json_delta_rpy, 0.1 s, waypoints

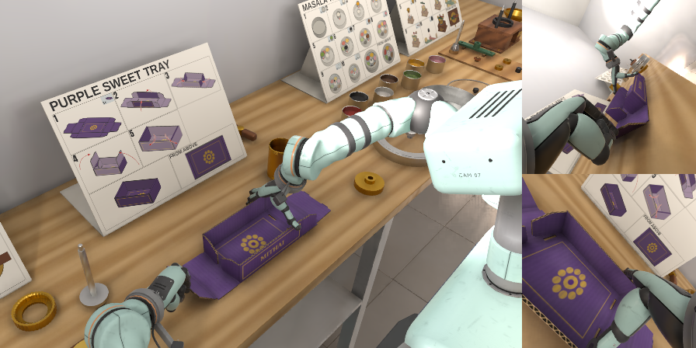R 517 -70 27, -25 1 -97, 97 -2 -25, 81, tips 13 -31 89, 18 110 90, 3 111 91. L 497 194 50, 18 -47 -86, -37 78 -50, 0, tips 18 -37 67, 15 -39 103, 5 -37 63. Base. Camera 45 518 784, 51 -58 -64, -72 -69 4

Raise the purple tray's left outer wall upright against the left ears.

{"right": {"position": {"x": 1.4, "y": -1.0, "z": -8.9}, "rotation": {"roll": -0.5, "pitch": -0.9, "yaw": -0.2}, "thumb": {"thumb_x": 3.1, "thumb_y": 11.1, "thumb_z": 8.1}, "index": {"index_x": -0.4, "index_y": -0.5, "index_z": 0.8}, "middle": {"middle_x": 0.0, "middle_y": -0.6, "middle_z": -0.3}}, "left": {"position": {"x": -0.4, "y": 15.8, "z": -6.5}, "rotation": {"roll": -3.5, "pitch": 6.8, "yaw": 4.3}, "thumb": {"thumb_x": 0.6, "thumb_y": -0.1, "thumb_z": 0.7}, "index": {"index_x": -1.0, "index_y": -2.0, "index_z": 1.0}, "middle": {"middle_x": 0.1, "middle_y": 0.2, "middle_z": 0.3}}, "base": {"forward": 0.7, "left": -0.3, "turn_left": 0.1}}
